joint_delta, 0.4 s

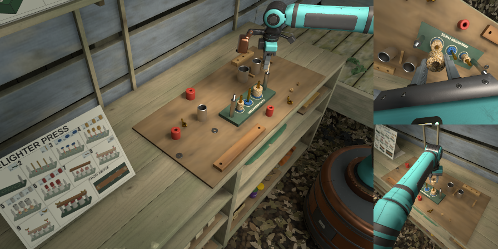R joints -4 4 92 0 84 -17, 701 40 209, 0 -1 -100, -35 94 -1, 36. Camera 513 1213 960, 31 -64 -70, -90 -44 0

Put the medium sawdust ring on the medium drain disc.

R440545466503488560491
